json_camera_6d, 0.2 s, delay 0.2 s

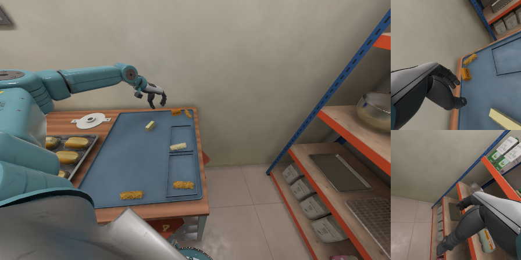R 459 91 220, 0 72 69, 52 -59 61, 96, tips 15 -12 123, 21 106 124, 4 106 125. L -199 -132 691, -10 64 76, -75 46 -48, 35, tips 15 -22 125, 22 -72 126, 4 -72 125. Base. Head 32 44. Camera 490, 0 -72 -69
{"right": {"position": [0.459, 0.091, 0.220], "rotation": [-0.852, -0.362, 0.377, 0.523, -0.592, 0.613], "gripper": 0.096, "thumb": [0.015, -0.012, 0.123], "index": [0.021, 0.106, 0.124], "middle": [0.004, 0.106, 0.125]}, "left": {"position": [-0.199, -0.132, 0.691], "rotation": [0.653, 0.621, -0.434, -0.751, 0.455, -0.478], "gripper": 0.035, "thumb": [0.015, -0.022, 0.125], "index": [0.022, -0.072, 0.126], "middle": [0.004, -0.072, 0.125]}, "base": [0.000, 0.000, 0.000], "head": [0.550, 0.768]}

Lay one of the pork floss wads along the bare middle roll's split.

{"right": {"position": [0.460, 0.091, 0.220], "rotation": [-0.853, -0.363, 0.376, 0.523, -0.592, 0.613], "gripper": 0.096, "thumb": [0.015, -0.012, 0.123], "index": [0.021, 0.106, 0.124], "middle": [0.004, 0.106, 0.125]}, "left": {"position": [-0.105, -0.159, 0.721], "rotation": [0.502, 0.716, -0.485, -0.860, 0.353, -0.369], "gripper": 0.035, "thumb": [0.015, -0.022, 0.125], "index": [0.022, -0.072, 0.126], "middle": [0.004, -0.072, 0.125]}, "base": [0.000, 0.000, 0.000], "head": [0.547, 0.769]}
